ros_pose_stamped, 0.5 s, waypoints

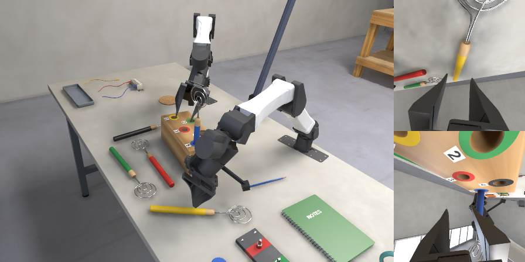R 469 31 170, 73 45 -51, -65 70 -30, 50. L 626 270 60, 47 -35 -81, 72 69 11, 50. Camera 1074 694 676, -60 -60 -53, -73 69 5
right_pose: {position: {x: 0.4693, y: 0.0310, z: 0.1698}, orientation: {x: -0.383, y: 0.781, z: 0.050, w: 0.492}}
right_gripper: {position: 0.0499}
left_pose: {position: {x: 0.6258, y: 0.2696, z: 0.0597}, orientation: {x: 0.388, y: 0.869, z: -0.069, w: 0.299}}
left_gripper: {position: 0.0500}

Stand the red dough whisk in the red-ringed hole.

right_pose: {position: {x: 0.5273, y: 0.0045, z: 0.1453}, orientation: {x: -0.509, y: 0.760, z: 0.091, w: 0.393}}
left_pose: {position: {x: 0.6257, y: 0.2696, z: 0.0597}, orientation: {x: 0.388, y: 0.869, z: -0.069, w: 0.299}}
